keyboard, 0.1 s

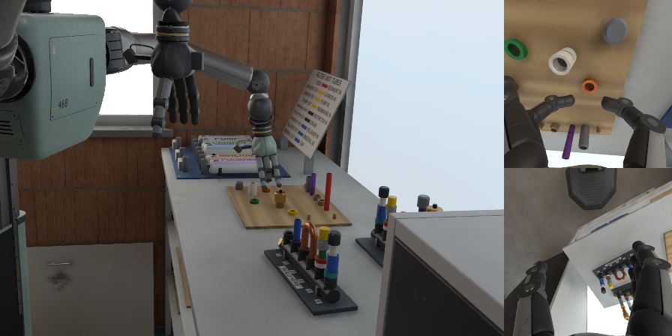R -140 212 1059, 0 100 0, 20 0 98, 126, tips 0 -75 145, 23 74 147, 0 74 147, -23 74 147. L 70 527 1761, 14 99 -4, -12 5 99, 36, tips 0 28 129, 23 -102 129, 0 -26 130, -23 -102 129. Base. Camera 573, 1 27 96, 100 -4 0

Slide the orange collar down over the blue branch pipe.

L> d1 x1
